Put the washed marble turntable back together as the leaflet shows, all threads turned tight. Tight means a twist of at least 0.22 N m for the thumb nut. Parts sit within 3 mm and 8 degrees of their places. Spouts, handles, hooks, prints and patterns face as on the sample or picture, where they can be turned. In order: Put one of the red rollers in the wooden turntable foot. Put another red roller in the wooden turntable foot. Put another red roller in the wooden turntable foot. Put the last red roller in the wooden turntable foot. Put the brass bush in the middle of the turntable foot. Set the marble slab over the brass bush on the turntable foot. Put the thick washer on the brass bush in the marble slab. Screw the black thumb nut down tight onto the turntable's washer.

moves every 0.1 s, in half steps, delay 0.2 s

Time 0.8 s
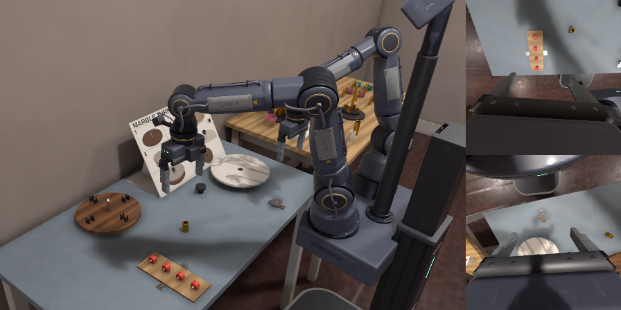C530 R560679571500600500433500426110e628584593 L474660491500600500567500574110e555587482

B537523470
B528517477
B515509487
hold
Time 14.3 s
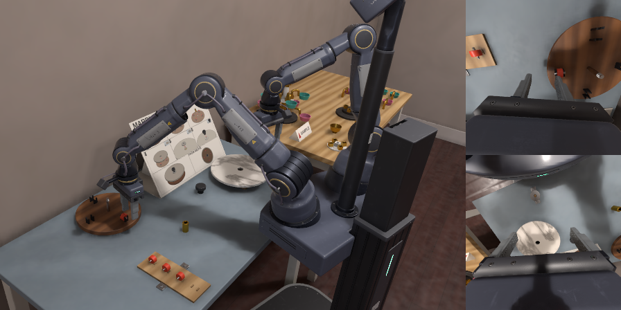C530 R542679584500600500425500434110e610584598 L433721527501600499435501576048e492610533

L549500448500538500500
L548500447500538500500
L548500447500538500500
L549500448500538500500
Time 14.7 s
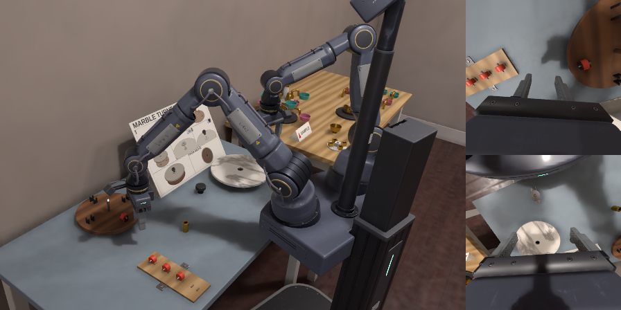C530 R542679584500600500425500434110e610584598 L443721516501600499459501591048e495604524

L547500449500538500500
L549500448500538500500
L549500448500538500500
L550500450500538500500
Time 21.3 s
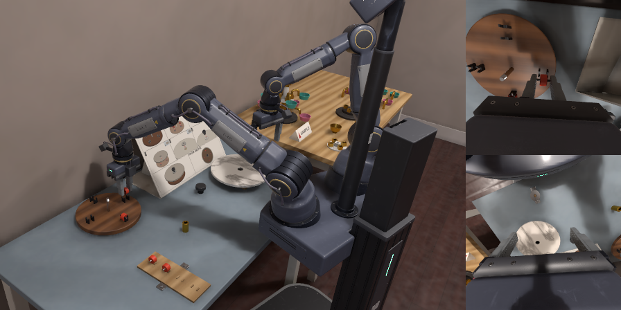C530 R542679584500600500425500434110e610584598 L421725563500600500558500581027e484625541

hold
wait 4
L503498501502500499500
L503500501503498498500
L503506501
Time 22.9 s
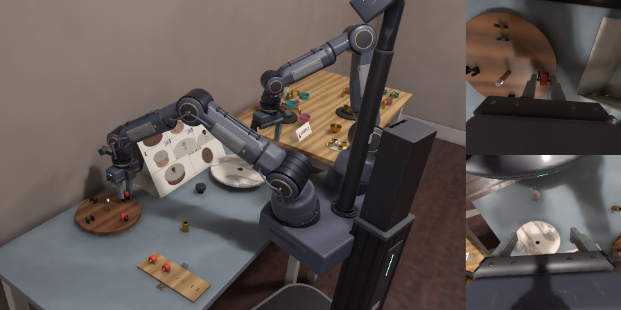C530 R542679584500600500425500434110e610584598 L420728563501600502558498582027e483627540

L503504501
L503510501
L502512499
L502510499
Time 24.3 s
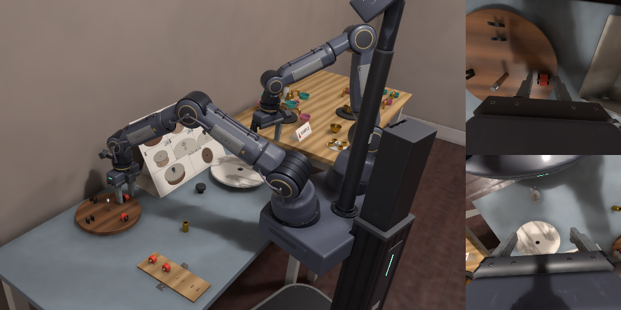C530 R542679584500600500425500434110e610584598 L421732563501600502558498582042e482629540

R531512528501482502500 L507462491
R542518540501474502500 L515456482500500500506
R554522552501468502500 L525458464
R557524557501464502500 L535468445
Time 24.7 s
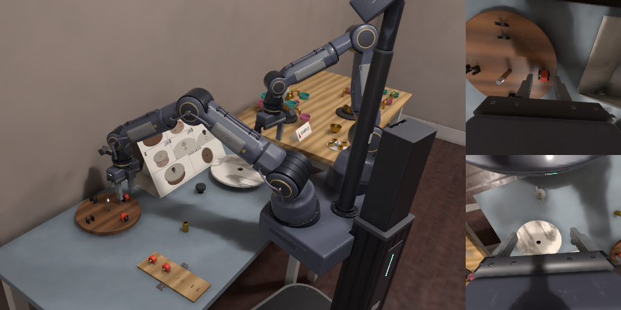C530 R546682588500600500431500427110e612584600 L421726562501600502558498582042e483627540

R560526560501462502500 L544482425
R563528563501460502500 L554492410e525448460
R561526561501460502500 L558500406498498501500e525454460
R561526561501460502500 L558500406
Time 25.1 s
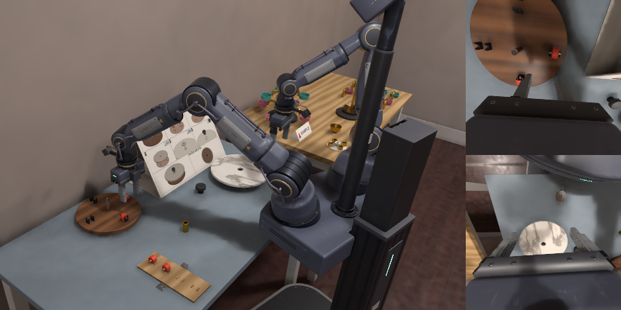C530 R556686599499600500450500413110e622584604 L427721552501600502557498582048e487616532

R560528560502462503500 L558502406
R560526560502462503500 L556500407
R560526560501460502500 L556500407
R562526561501460502500 L557500404
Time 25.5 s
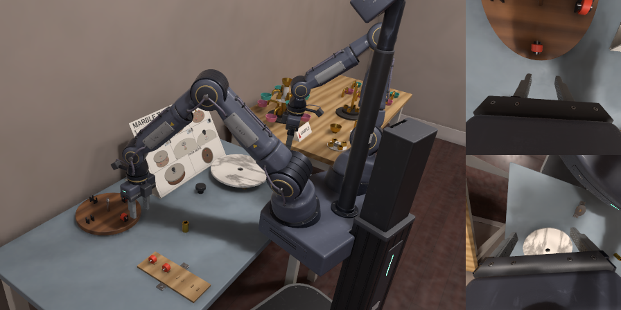C530 R570693613496600500480499402110e632584607 L441722529500600501557499582048e493606522

R560528560501462502500 L558502406498500501500
R560526560501462502500 L556502407
R562528561501460502500 L558502406
R560526560501460502500 L556502407
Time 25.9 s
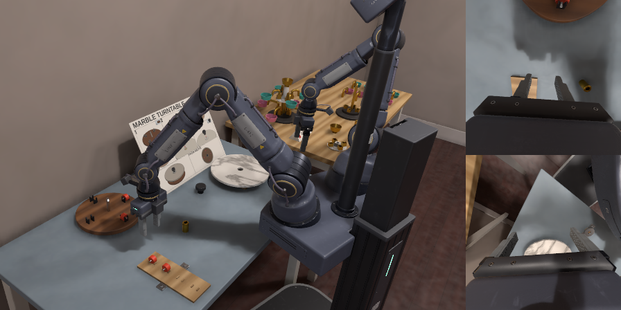C530 R583699626495600499509499400110e638585608 L453722509500600501557499582048e498601511

R554524552501464502500 L551506417
R546520547501470502500 L544514425
R534514534500478500500 L533520446
R521508520500486500500 L522522466
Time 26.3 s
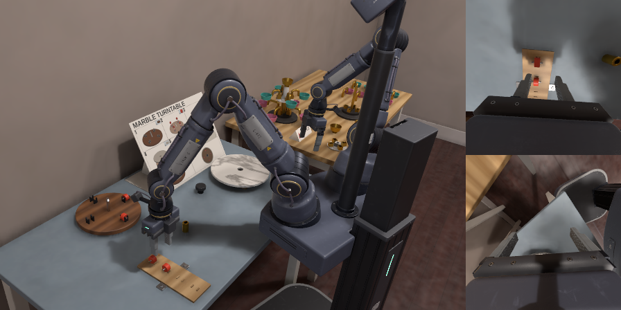C530 R595705638494600497535500406110e641586611 L464723490500600501557499582048e503598501

R511504507 L510520485
L504516495
L502508499498500501500
hold
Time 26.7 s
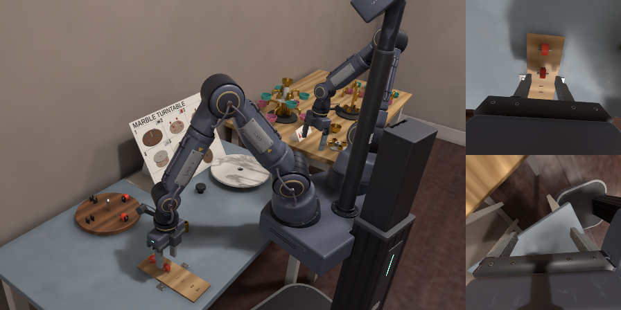C530 R599706642494600496543499410110e641587613 L467728484500600501557499582048e501600497

R503498501
hold
L502500499
L502506499
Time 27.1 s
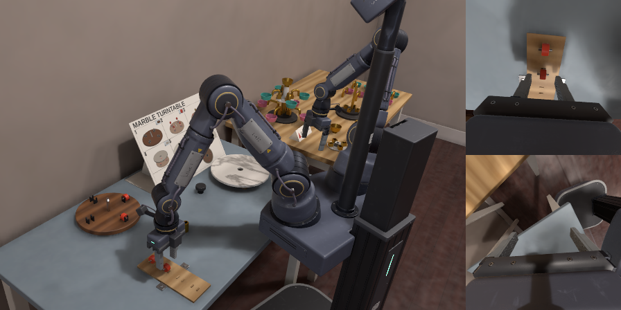C530 R599706642494600497543499410110e641587613 L467729484500600500557500582048e500600497

L502514499
L502522499
L499528498
L500522500
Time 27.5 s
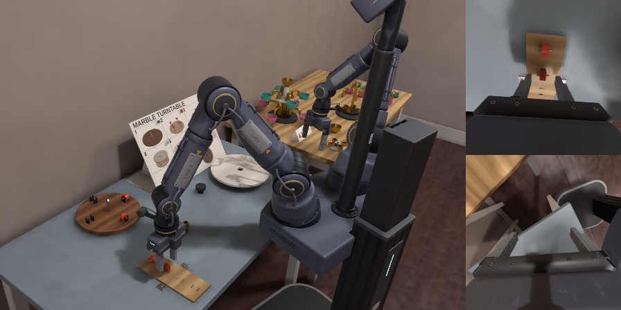C530 R599706642494600497543500410110e641587613 L468731484500600500557500582048e499601497

L502514499
hold
hold
hold
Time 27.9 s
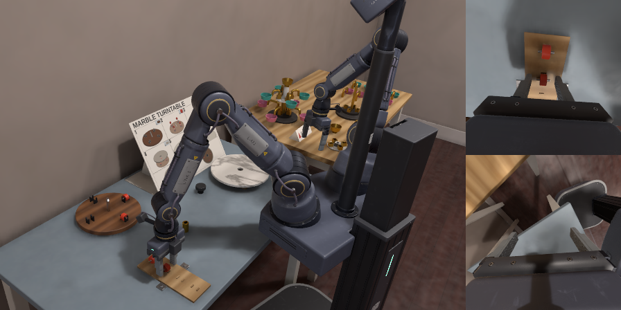C530 R599706642494600497543500410110e641587613 L467736484500600500557500582048e496605496

L502498499500500500460
L502498499500500500460
L502498499500500500460
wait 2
L500498500500500500465
hold
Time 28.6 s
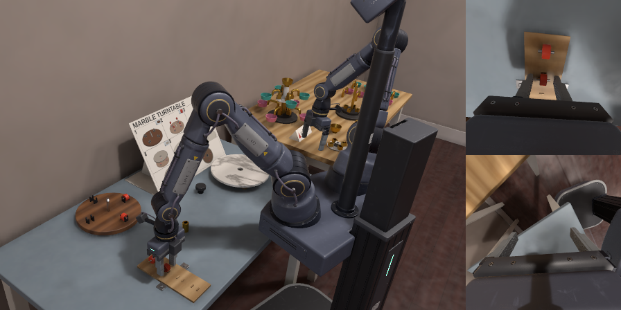C530 R599706642494600497543500410110e641587613 L467735484500600500557500582042e496605496

hold
L502500499
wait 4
L503490501
L503478501
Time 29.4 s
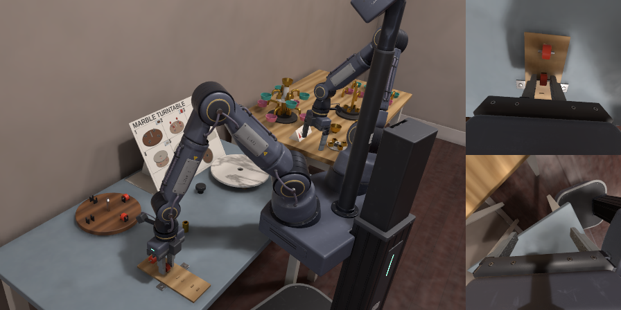C530 R599706642494600497543500410110e641587613 L467735484500600500557500582027e496605497

L502462499
L502454499
L502460499
L503470498
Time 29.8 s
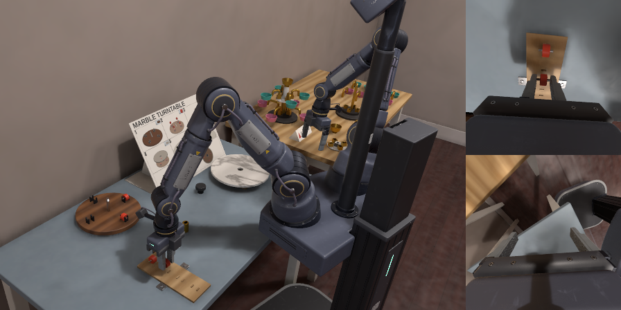C530 R598706642494600497543500410110e641587613 L467730484500600500557500582027e499602497

L502484499
hold
hold
hold
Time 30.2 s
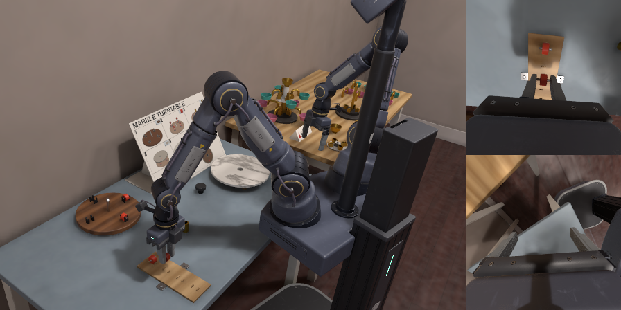C530 R599706642494600497543500410110e641587613 L467725484500600500557500582027e503598498

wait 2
B500507500
B499518501
B499532501
B499543501
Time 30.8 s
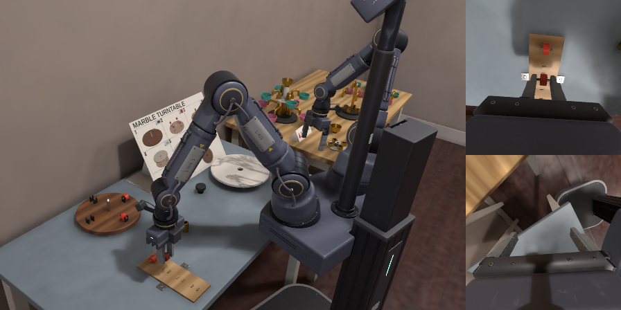C530 R598706642494600496543499410110e641587613 L467725484500600500557500582027e503598497

B499552501
B498558502
B497564502
B497565502
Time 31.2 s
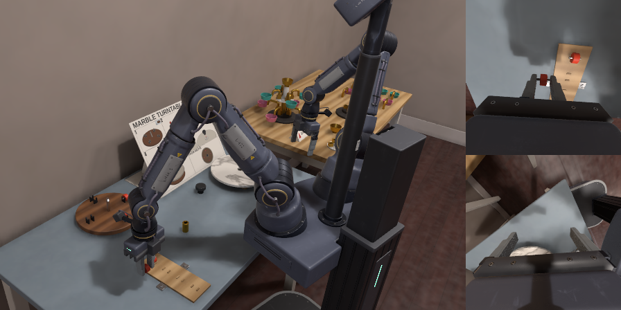C530 R583706628494600496543499410110e628587601 L452725470500600500556500583027e490598486

B498563502
B499557502
B499551502
B499542502
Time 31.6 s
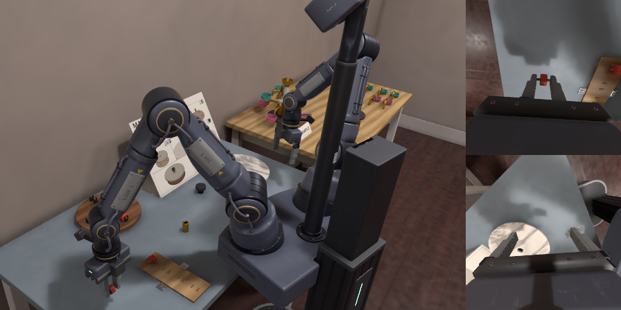C530 R562706609494600497544500410110e608587583 L433725450500600500556500583027e471598466

B499530501
B499517500
hold
hold
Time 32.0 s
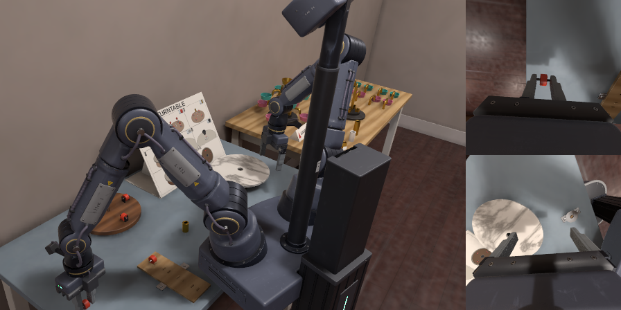C530 R551706599494600497544500410110e594587571 L422725439500600500556500583027e458598453

hold
hold
hold
hold
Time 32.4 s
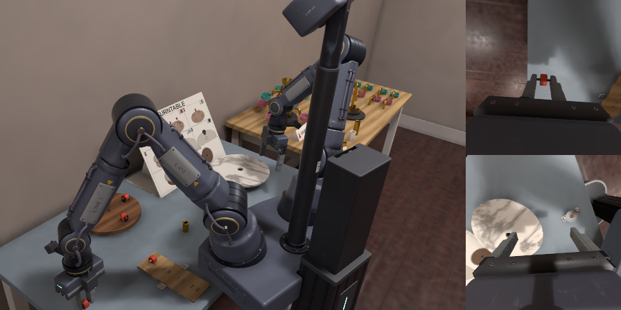C530 R550706598494600496544499410110e593587570 L421725438500600500556500583027e457598452

hold
L500498512
L496496525
L489496550
L485496571
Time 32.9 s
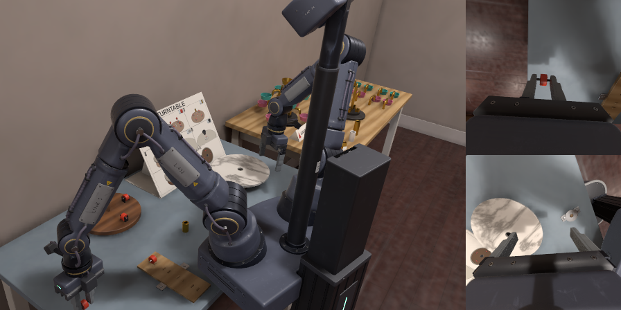C530 R550706598494600497544500410110e593587570 L421725439500600500556500583027e457598453

L478494591
L476492603
L473492607500502500500
L473492607
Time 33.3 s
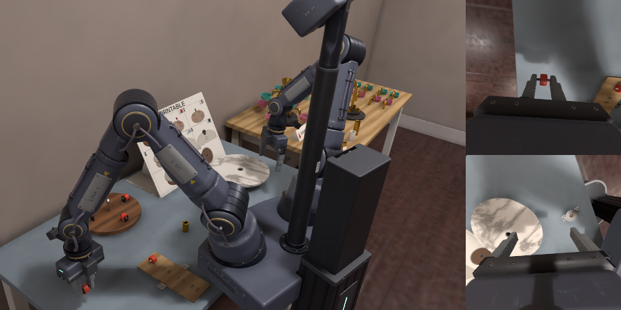C530 R550706598494600497544500410110e593587570 L417724453500600500556500583027e456598459

L474492609
L474494609
L473494607
L475492606
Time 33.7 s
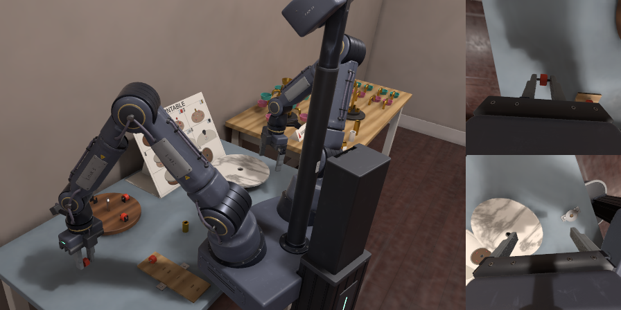C530 R550706598494600497544500410110e593587570 L411723476500600499556500583027e454599471

L474492609
L475492606501502502500
L473492610
L474494604
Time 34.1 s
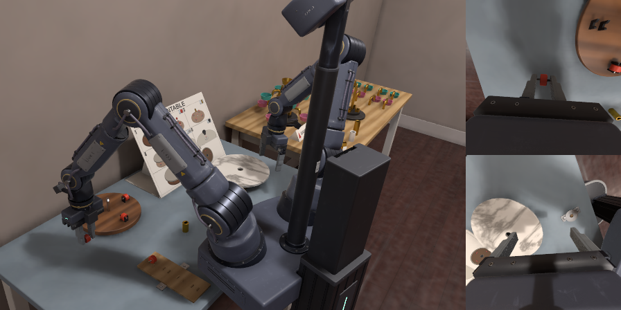C530 R550706598494600497544500410110e593587570 L406722496500600499556500583027e452602483

L476500596
L479506585
L484514562
L491520537
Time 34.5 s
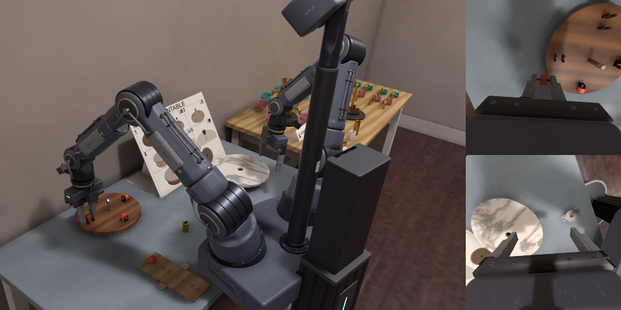C530 R550706598494600497544500410110e593587569 L400721521500600499557501582027e450608496

L496520518
L500516504
hold
L501502497
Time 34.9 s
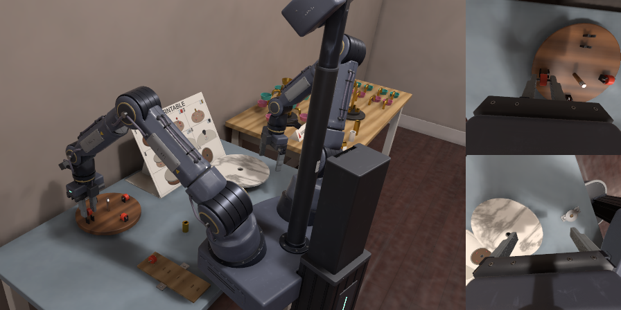C530 R550706598494600497544500410110e593587569 L398725531500600499557500582027e448614502

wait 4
L501498497
hold
L501498497
hold
hold
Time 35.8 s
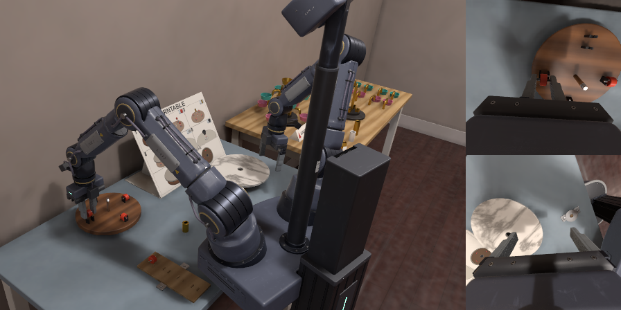C530 R550706598494600497544500410110e593587569 L398726531500600500557500582027e448614502

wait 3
L502500499
L504502500
L504506500
L503506501502502499500
L502506499
L502504499500500500500
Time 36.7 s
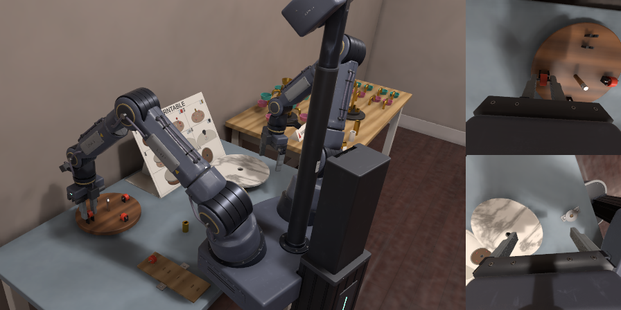C530 R550706598494600497544500410110e593587569 L398727531500600500557500582027e448614502

hold
L502500499
hold
hold
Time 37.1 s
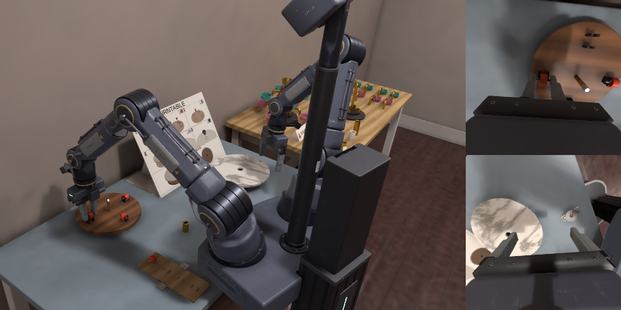C530 R550706598494600497544500410110e593587569 L398728531500600500557500582027e447615502

L502502499
L502506499
L502510499
L502512499
L500512500
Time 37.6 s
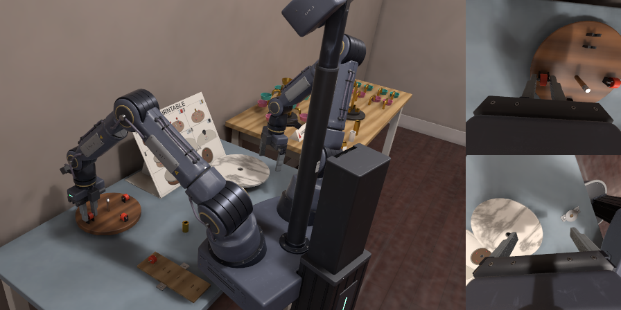C530 R550706598494600497544500410110e593587569 L398729531500600500557500582027e447616503

L500508500500500500515
hold
hold
hold
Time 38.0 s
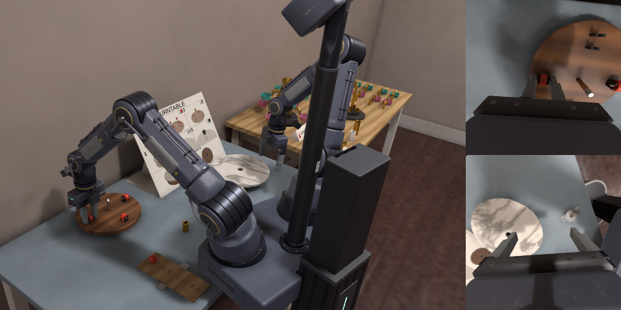C530 R550706598494600497544500410110e593587569 L398731531500600500558500582027e446617503

hold
hold
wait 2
L502488499
L503478498
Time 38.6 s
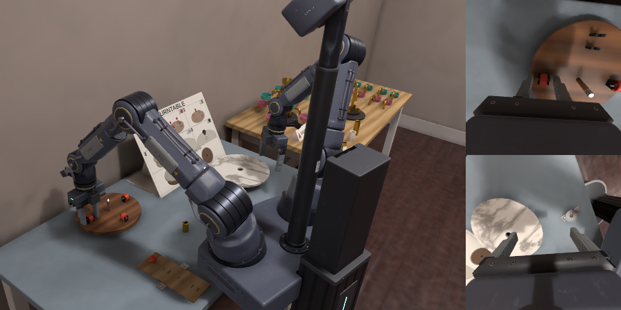C530 R550706598494600497544500410110e593587569 L398731531500600500557500582042e446617503

L506464494500504500500
L509456492501508502503
L520458486501516502500
L531468478501522502500
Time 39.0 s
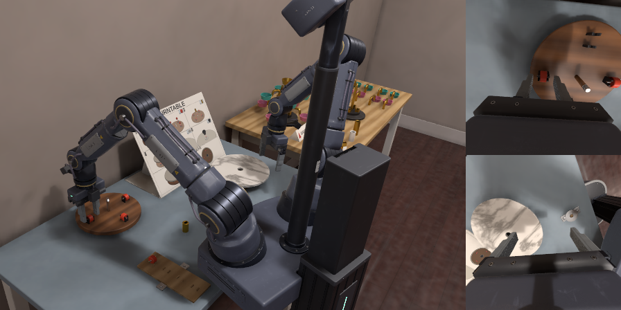C530 R550706598494600496544499410110e593587569 L399727531500600500558500581042e448615502

L541482472503530501500
L547494469504536502500
L549500465504538502500
L552500466504540502500
